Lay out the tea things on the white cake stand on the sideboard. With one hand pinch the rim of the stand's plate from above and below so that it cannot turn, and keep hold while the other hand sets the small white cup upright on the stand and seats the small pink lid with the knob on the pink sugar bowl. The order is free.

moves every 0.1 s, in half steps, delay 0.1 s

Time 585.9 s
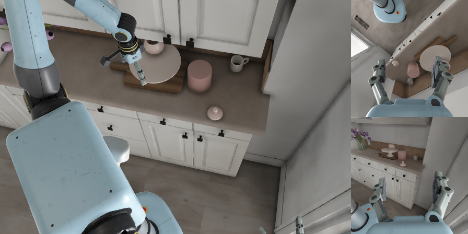C562 R574786297481507598597488520104e510753235 L451738422499600500448500585104e394625425

hold
R500504500 L500504500
R500518500e500518500 L500518500e500518500
R500536500e500536500 L500536500e499538502
R500550500e501546503 L498550499e501548503
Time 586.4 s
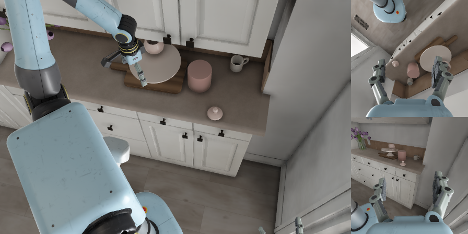C562 R574788297481507598597488520104e511754235 L451741422499600500448500585104e395626425

R500550500e502544505 L498550499e504548505
R500546500e501544503 L498546499e501544503
R500542500e498544499 L500542500e500542500
R498532499e497544492 L500532500e494540494
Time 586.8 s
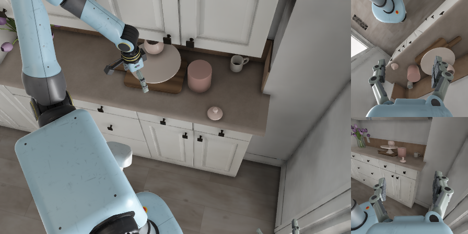C562 R574799297481506598597488520104e511764236 L451751422499600500448500585104e395636425

R498518499e496530491 L500518500e492526494
L498504499
hold
hold
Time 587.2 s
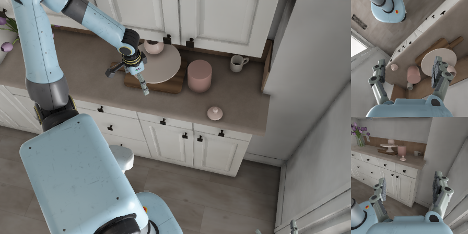C562 R574802297481507598597488520104e510770234 L451754422499600500448500585104e394642425

hold
R498492495501506503460 L506518506497496494460
R494482490503514506460 L513540509495492488460
R488468489505520512460 L517560516492486480460
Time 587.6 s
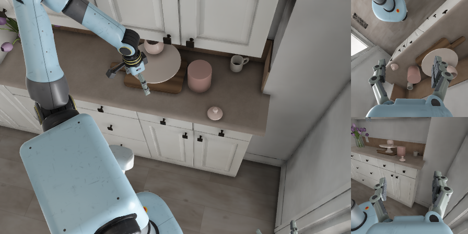C562 R574801296485505599598490515092e507770230 L452758423503600498446504584094e393647430

R481454490508524515460 L521570520491482475460
R471438496511524522466 L523576521490478472464
R462428503516522526500 L524578519490476472500
R461424509518520530500 L522576518491474470500
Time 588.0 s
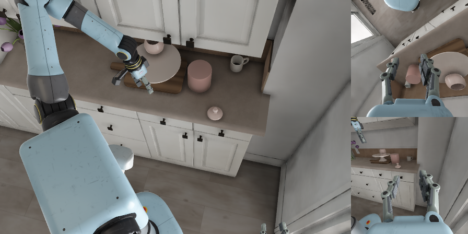C562 R569791295500499600600501500045e498769218 L456772426520598492438519576046e385664441

R463424514517518532500 L521574520494474469500
R462426521516516533500 L516570522494474469500
R464428526515516535500 L512566524494474469500
R468432531513516536500 L507564526493476467500
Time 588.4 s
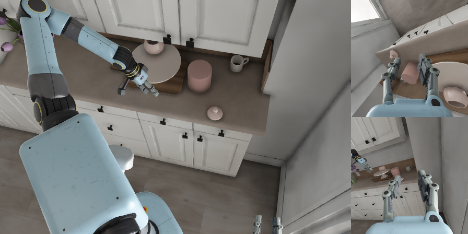C562 R562775299514490599596525489045e489760203 L461787431542590492431537562045e374687447

R471436534510516537500 L501562528495476466500
R475440539508518536500 L495560531495476466500e444586473
R483446541505520534500 L488556532495478466500e469542481
R493454539504522531500 L480550530493482467500e468536479
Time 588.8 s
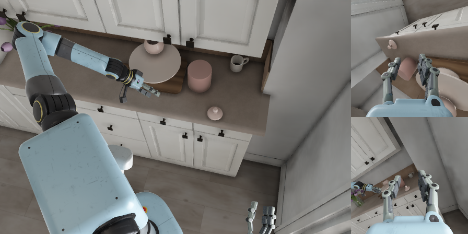C562 R556762306529490595584550480045e488750194 L461800437564577497433557548045e359711442

R494460537501522528500 L470544527490482468500
R486466535500516525500 L463536523488484471500
R483472532501512523500 L463526528491486475500
R487478529502508522500 L466520530494486477500
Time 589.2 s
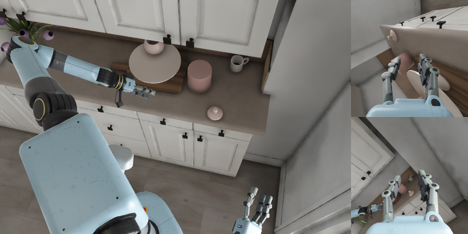C562 R554755314543497590569565470045e488749194 L455808443579561501443574536045e351721435

R493480535505506525500 L464518533492486476500
R491478547506504531500 L451516542490482472500
R495480561510498537500 L438514549488480467500
R510484571512494538500 L434510556489478465500
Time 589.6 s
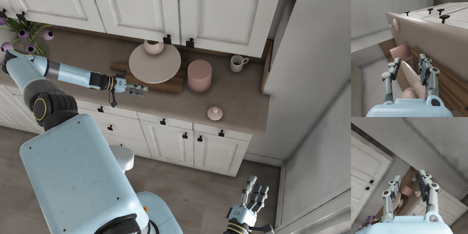C562 R552750323547503588553579470045e485762203 L446812451589545507455586524045e344728428

R527490578514490537500 L434506556491478466500
R539496584515486535500 L436504557493478467500
R543498590514482533500 L437504555493476467500
R539498598514480533500 L436504552491476466500
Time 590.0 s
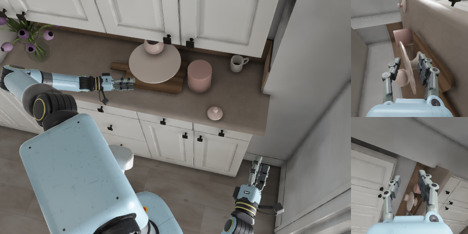C562 R557749340538504593533593483045e485782233 L432813463595523519474596513045e339738418

R533496601513480532500 L442506546491478466500
R526496604511478531500 L453508538493480467500
R518494602508478527500 L474508532493482471500
R509494595506478523500 L499508527493486478500
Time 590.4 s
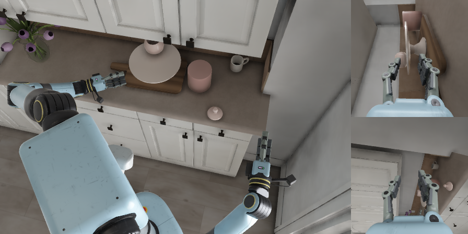C562 R563747365519501598512599497045e493785270 L420815473594500533499600504045e342754408

R503492581503480520500 L514504521496490486500
R500494564502484517500
R500496538501492512500
R501500514
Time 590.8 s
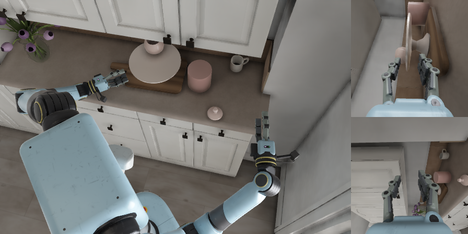C562 R562745378507499600501600500045e497781282 L422816475593495537505600502045e345759406

R502504501499500502500
hold
hold
L500500500
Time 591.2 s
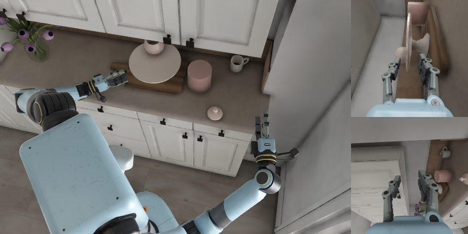C562 R563745379506500600500600500045e497780284 L422816475593495538505600502045e345759406

hold
L502498501
L518496509
L537496520
L557496530
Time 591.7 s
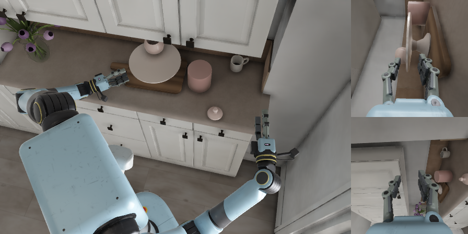C562 R563745379506500600500600500045e497780284 L425815477593495537505600502045e346759407

L570496535
L573496534
L566498528
L552500521
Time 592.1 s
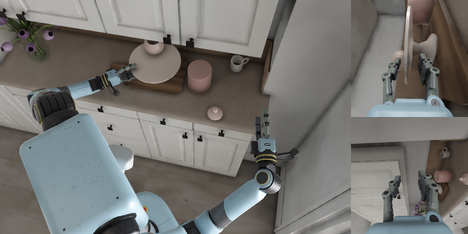C562 R563746379507500600500600500045e497780284 L440814484593495537505600502045e357766410

L537500515
L520500509
hold
hold
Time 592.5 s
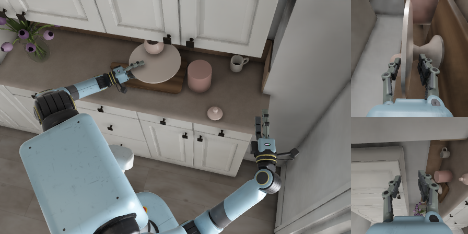C562 R563745379506500600500600500045e497780284 L446814487593495538505600502045e361768410

L498498499500500500460
L498498499500500500460
L498500499500500500460
L500500500500500500468
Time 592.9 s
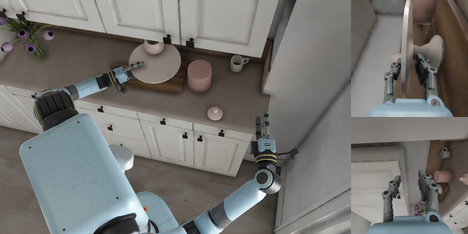C562 R563746379506500600500600500045e497780284 L445814486593495538505600502019e361768411

hold
hold
L500502500500500500500
L500498500502500496500
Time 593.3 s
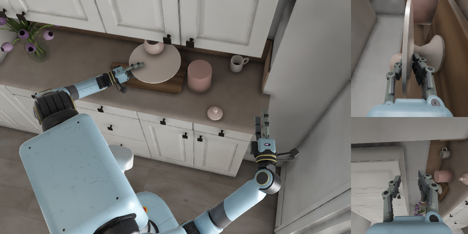C562 R563745379506500600500600500045e497780284 L445814486593494537505600502016e361768411

L501494498505500491500
L501488498505500487500
L501484498506500485500
L501480498508500484500
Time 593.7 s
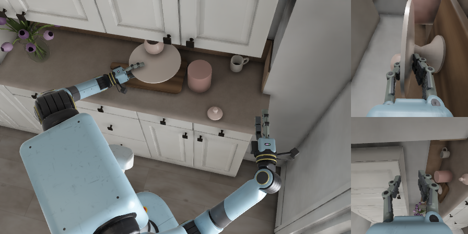C562 R563746379506500600500600500045e497780284 L445814487592490538510599503016e362769410

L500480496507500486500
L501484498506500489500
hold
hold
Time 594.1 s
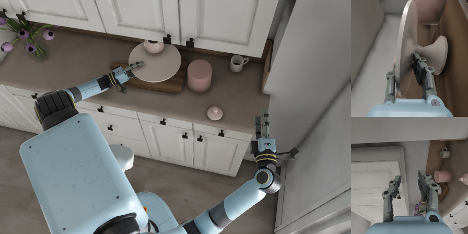C562 R563746379506500600500600500045e497780284 L445812487591484537515599506016e364770410

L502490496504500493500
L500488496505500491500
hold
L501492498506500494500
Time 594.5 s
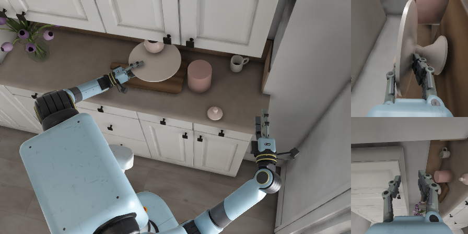C562 R563746379506500600500600500045e497780284 L445811487591482537517598506019e365771410

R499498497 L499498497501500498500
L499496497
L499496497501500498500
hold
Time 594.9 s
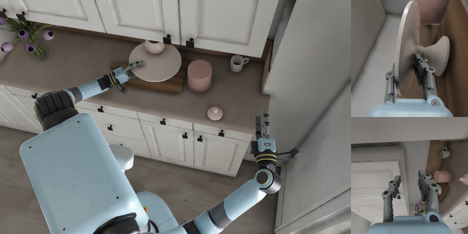C562 R563745379506500600500600500045e497780284 L445811487591483537516598506022e365771410

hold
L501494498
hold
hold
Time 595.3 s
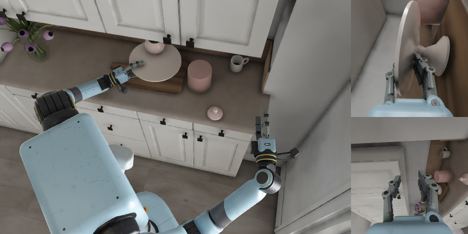C562 R563745379506500600500600500045e498780284 L445811487591482537517598506022e365771410

L499498497502500501500
L499500497501500503500
L499502497500500504500
L501504498500500504500
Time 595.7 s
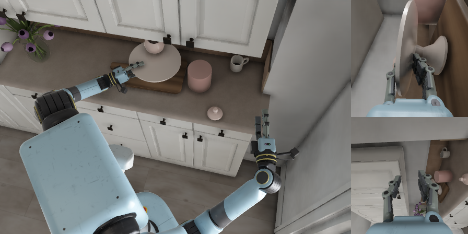C562 R563745379506500600500600500045e498780284 L445812487592487538512599504017e363769410

L499510497498500508500
L500516500495500513517
hold
L500504500499500506500
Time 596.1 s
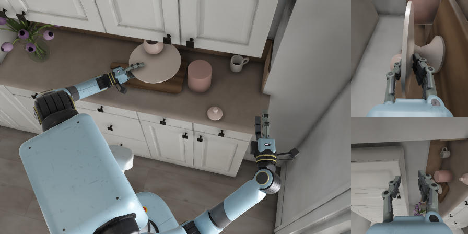C562 R563745379506500600500600500045e497780284 L445814486592493538506600502021e362769410

L498502499
hold
hold
L498500499500500500466
hold
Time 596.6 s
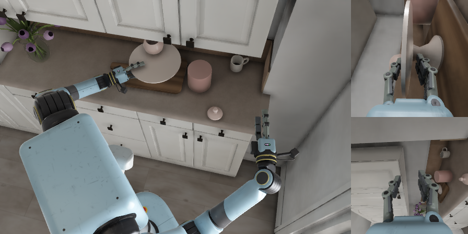C562 R563745379506500600500600500045e497780284 L446814486593495538505600502034e361768410

hold
hold
hold
hold
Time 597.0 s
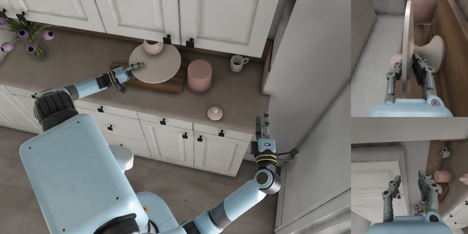C562 R563745379506500600500600500045e497780284 L445814486593494538505600502016e361768410

hold
L500498500502500496500
L500494500505500491500
L500488500505500487500
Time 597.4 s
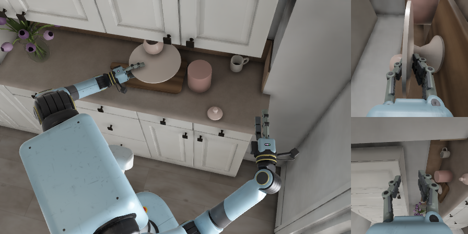C562 R563745379506500600500600500045e497780284 L445814486592494538506600502016e361768410

L500484500506500485500
L501480498507500486500
L500480496508500484500
hold
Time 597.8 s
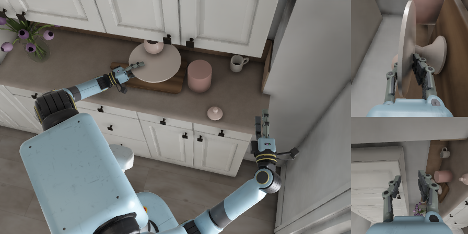C562 R563745379506500600500600500045e498780284 L445813487592486537513599505016e364770410

hold
L503488499506500494500
hold
hold
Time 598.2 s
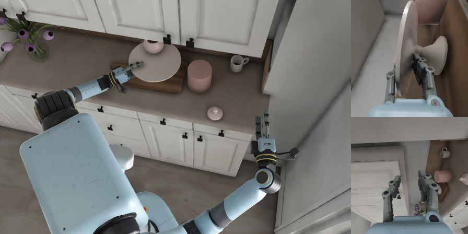C562 R563745379506500600500600500045e497780284 L445811487591483537516599506016e365771410

hold
L499492497504500493500
L500490491
L500484482
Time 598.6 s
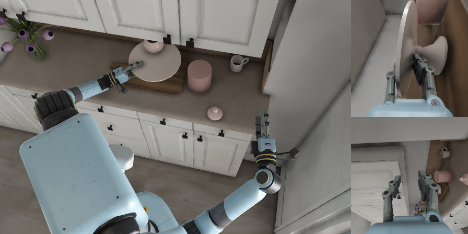C562 R563745379506500600500600500045e497780284 L445811487591482537517598507016e365771410

L501476469
L500468457
L506466446
L513464437
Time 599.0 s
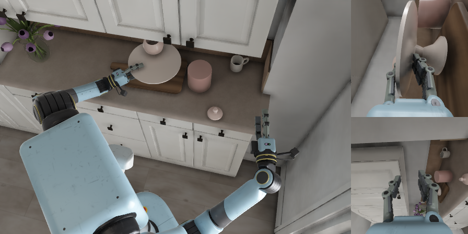C562 R563745379506500600500600500045e498780284 L446808480591483538516598506016e359769408

L524464429
L535468426506506494500
L545472424
L553478426504506493500
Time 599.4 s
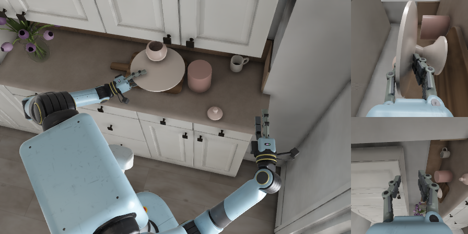C562 R563745379506500600500600500045e497780284 L453802464592483536516599506016e350766401

L560482430
L566486435506504494500
L568488439506504494500
L571488443503506495500
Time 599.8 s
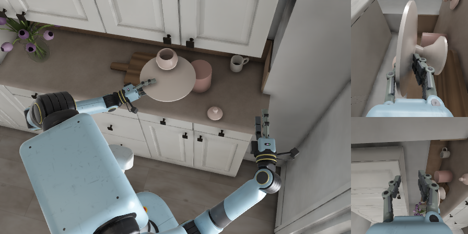C562 R563745379506500600500600500045e497780284 L464801452592482534517598506016e352771395

L573488443
L575490447504504493500
L577490448504504493500
L580490452
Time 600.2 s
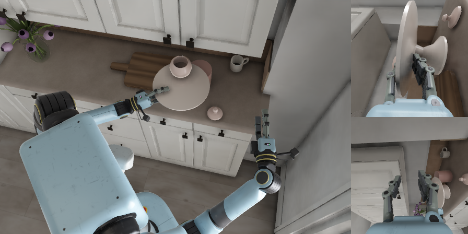C562 R563745379507500600500600500045e497780284 L481800439594483530517598505016e363781383

L581488454503504495500
L583488458
L584490461506504494500
L585490463504504493500
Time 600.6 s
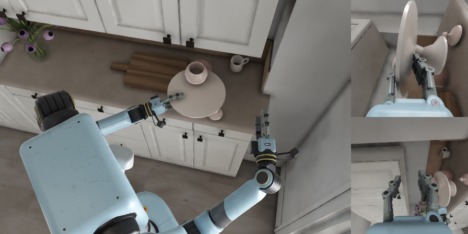C562 R563745379507500600500600500045e497780284 L495799432594483529517599504016e374786376

L587490464503504495500
L588490467503504495500
L588490470503504495500
L588490470503504495500
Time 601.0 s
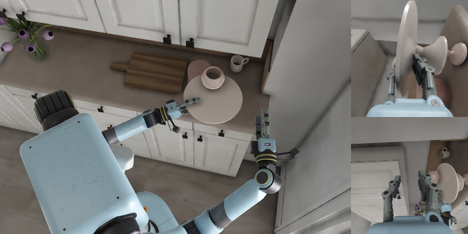C562 R563745379507500600500600500045e497780284 L515799425595483526517598504016e394791369

L589492472503504495500
L588496474504504493500
L587502476503504495500
L586510478502504496500
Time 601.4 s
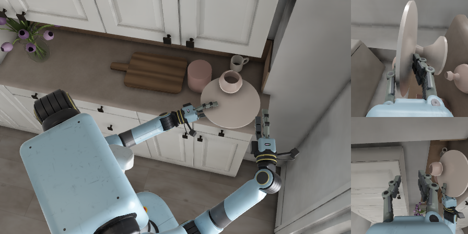C562 R563746379507500600500600500045e497780284 L531800421595482524518598505016e407791368

L581520484502504496500
L568530491502504496500
L553538499501504498500
L537540504
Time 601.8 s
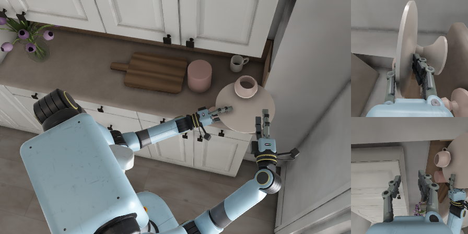C562 R563746379507500600500600500045e497780284 L547807419596483521517599504016e424787371

L522534505501500498500
L512526504501500498500
L504514500
L500500500
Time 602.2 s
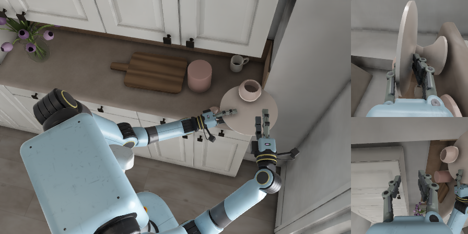C562 R563746379507500600500600500045e497780284 L551816420597485521515599503016e434783377

L498492499502500496500
hold
L497492496
L497496496
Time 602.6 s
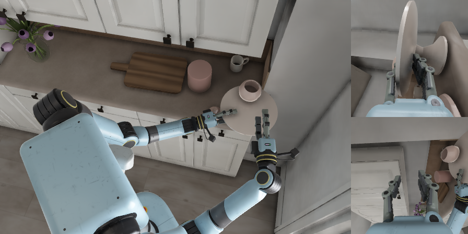C562 R563746379506500600500600500045e497780284 L551816421597486521514599503016e435782378

L499500497502502496500
L499504497500502500500
L499508497501500503500
L499512497500500504500
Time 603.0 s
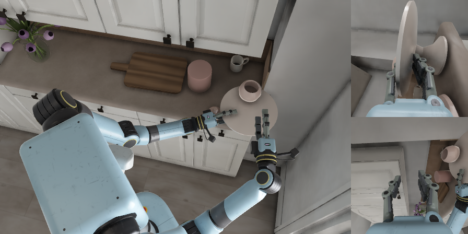C562 R563745379506500600500600500045e497780284 L551817421597485521515599503016e436782379

L500514500499500506500
L500496500501500498500
L500494500501500498500
hold
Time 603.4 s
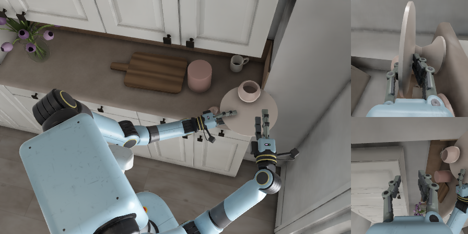C562 R563746379506500600500600500045e497780284 L551818420597486521514599503016e436782379

L498494499
hold
hold
L498498499499500502529
hold
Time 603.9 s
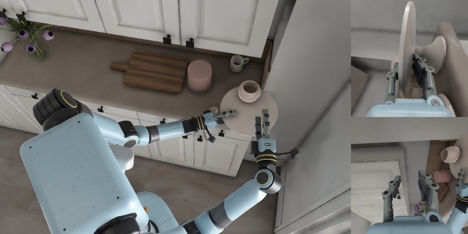C562 R563746379506500600500600500045e498780284 L551818420597486521513599503016e436782379

hold
hold
hold
L497500501
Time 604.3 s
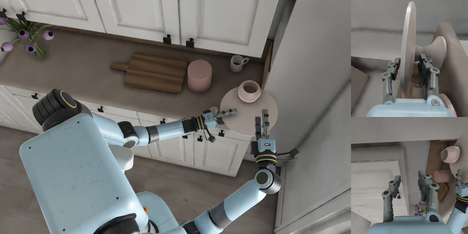C562 R563745379506500600500600500045e497780284 L551817420597487521512599502045e435782378

hold
L486500497501500503500
L472500492500500504500
L450500487498500508500
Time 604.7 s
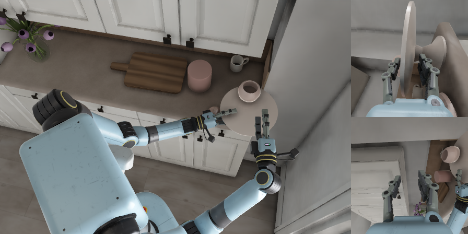C562 R563746379506500600500600500045e497780284 L550818420597489521511599502045e431784376

L433498485497500510500
L414498484499498511500
L403498483502496510500
L409496488511490508500
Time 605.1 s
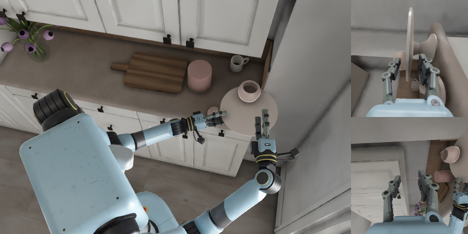C562 R563745379506500600500600500045e498780284 L537818417598495521505600501045e417789369

L428494498523484508500
L446494508529480509500
L459494514530478511500
L463494519530478516500
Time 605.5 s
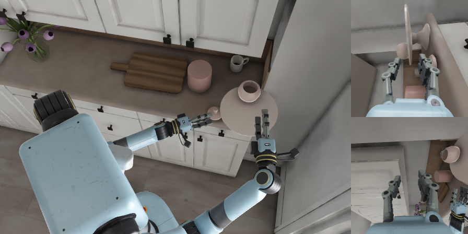C562 R563745379506500600500600500045e498780284 L521817417595499531496599514045e401791361

L468494522529480518500
L472494524525482520500
L475494525524482524500
L482492526522484527500
